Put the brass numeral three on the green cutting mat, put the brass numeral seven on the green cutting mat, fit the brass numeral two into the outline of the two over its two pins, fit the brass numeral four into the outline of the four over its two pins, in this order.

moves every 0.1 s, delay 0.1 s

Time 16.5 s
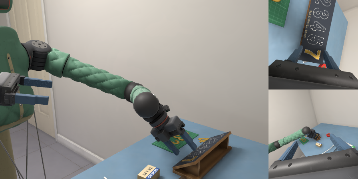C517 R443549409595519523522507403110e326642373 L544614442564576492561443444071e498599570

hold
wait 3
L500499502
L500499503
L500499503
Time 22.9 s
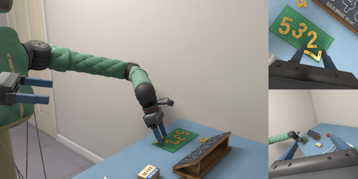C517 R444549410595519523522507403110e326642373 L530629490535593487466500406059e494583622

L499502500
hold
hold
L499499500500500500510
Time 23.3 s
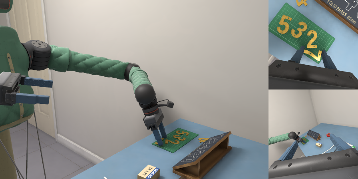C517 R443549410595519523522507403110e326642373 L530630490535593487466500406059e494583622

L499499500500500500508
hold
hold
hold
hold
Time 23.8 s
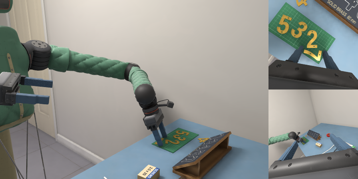C517 R444549410595519523522507403110e326643373 L530630490535593487466500406067e494583622

hold
L499499500500500500500
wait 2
L499496500
L499492500
L499486500
L499483500
L501487500500498502500
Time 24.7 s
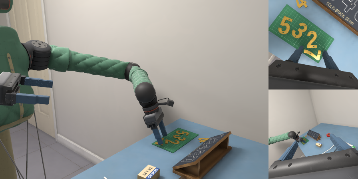C517 R444549410595519523522507403110e326642373 L530628490535593487466500406067e494582622

L503494500501495503500
L507497500502491505500
L508498500502490507500
L508498500501491506500
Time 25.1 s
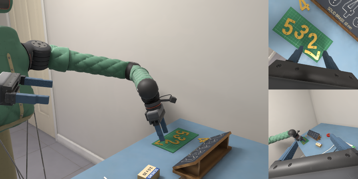C517 R444549410595519523522507403110e326642373 L532624490531595492474500403067e496581618

L506499501501492505500
L504499501501494504500
L502499500501496502500
L501499500
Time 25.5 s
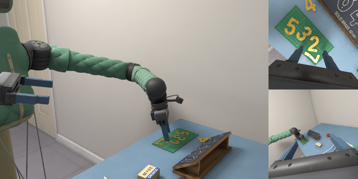C517 R444549410595519523522507403110e326642373 L535625490525597495484499401067e496582616

L500499500500499500500
hold
hold
L499505500500500500478
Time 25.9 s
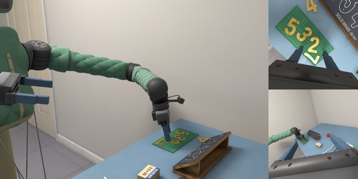C517 R443549410595519523522507403110e326642373 L536625490524597496486500401067e497582615

L499511500
L499511500
L499508500
L499504500
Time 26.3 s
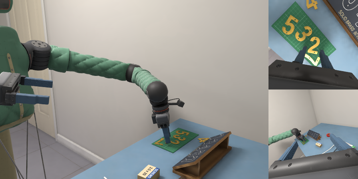C517 R444549410595519523522507403110e326642373 L536629490524597496486500401045e496584616

L499502501
L499501501
hold
L499500500
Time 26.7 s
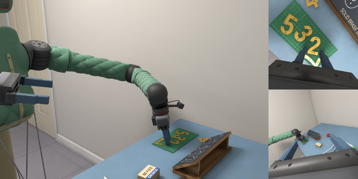C517 R443549410595519523522507403110e326642373 L536630490524597496486500401046e496584616

hold
L499500500500500500485
hold
hold
hold
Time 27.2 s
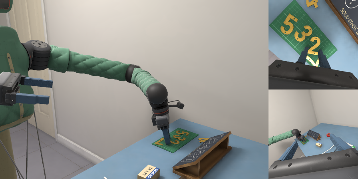C517 R443549410595519523522507403110e326642373 L536630490524597496486500401035e496584615

hold
L499499500500500500495
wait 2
L499496500
L499492500
L502484500500501499500
L507478499499503497500
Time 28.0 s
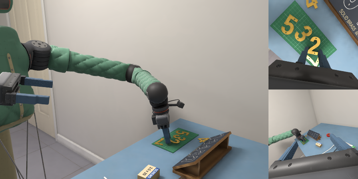C517 R444549410595519523522507403110e326642373 L536629490524597497486500401034e496584615

L522477496496509491500
L537480493493515485500
L546485491491519482500
L548489490490520481500
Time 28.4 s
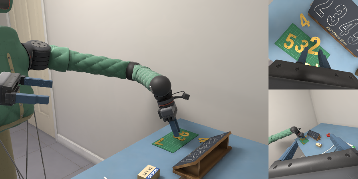C517 R443549410595519523522507403110e326642373 L550620487539590482467496406034e496580619

L549492491490520480500e496501510
L548494491490520480500
L541497492492517483500
L531500494494513487500
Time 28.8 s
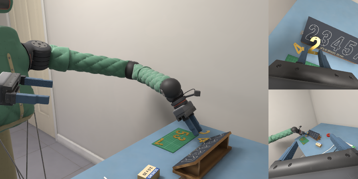C517 R444549410595519523522507403110e326642373 L568618484552576461443497418034e494580623

L523500495495510490500
L516501497496507493500
L507500498498504496500
L501499499
